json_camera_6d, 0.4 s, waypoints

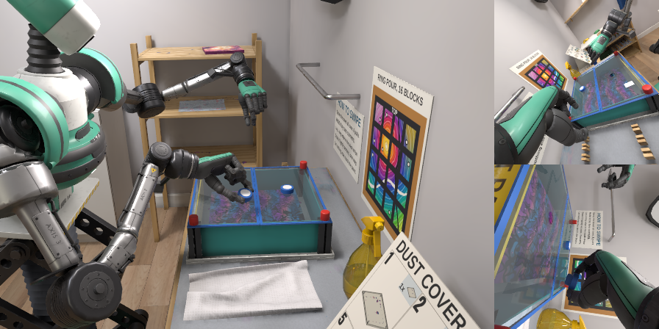R -6 69 982, 77 64 -5, 47 -51 72, 17, tips 15 24 124, 16 68 125, 6 45 63, -10 43 55, -22 42 51. L 11 -136 1298, 11 99 11, -28 -8 96, 29, tips 15 -17 125, 15 -77 125, 7 -44 74, -10 -40 66, -21 -39 59. Base. Camera 613, -2 -92 -39
{"right": {"position": [-0.006, 0.069, 0.982], "rotation": [-0.439, 0.576, 0.689, 0.469, -0.507, 0.723], "gripper": 0.017, "thumb": [0.015, 0.024, 0.124], "index": [0.016, 0.068, 0.125], "middle": [0.006, 0.045, 0.063], "ring": [-0.010, 0.043, 0.055], "little": [-0.022, 0.042, 0.051]}, "left": {"position": [0.011, -0.136, 1.298], "rotation": [-0.954, 0.140, -0.267, -0.279, -0.077, 0.957], "gripper": 0.029, "thumb": [0.015, -0.017, 0.125], "index": [0.015, -0.077, 0.125], "middle": [0.007, -0.044, 0.074], "ring": [-0.010, -0.040, 0.066], "little": [-0.021, -0.039, 0.059]}, "base": [0.000, 0.000, 0.000]}

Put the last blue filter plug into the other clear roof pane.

{"right": {"position": [-0.046, 0.043, 1.076], "rotation": [-0.414, 0.784, 0.462, 0.138, -0.447, 0.884], "gripper": 0.002, "thumb": [0.017, 0.041, 0.120], "index": [0.017, 0.052, 0.121], "middle": [0.006, 0.045, 0.063], "ring": [-0.010, 0.043, 0.056], "little": [-0.022, 0.042, 0.051]}, "left": {"position": [0.011, -0.136, 1.298], "rotation": [-0.954, 0.140, -0.267, -0.279, -0.076, 0.957], "gripper": 0.029, "thumb": [0.015, -0.017, 0.125], "index": [0.015, -0.077, 0.125], "middle": [0.007, -0.044, 0.075], "ring": [-0.010, -0.040, 0.066], "little": [-0.021, -0.039, 0.059]}, "base": [0.000, 0.000, 0.000]}
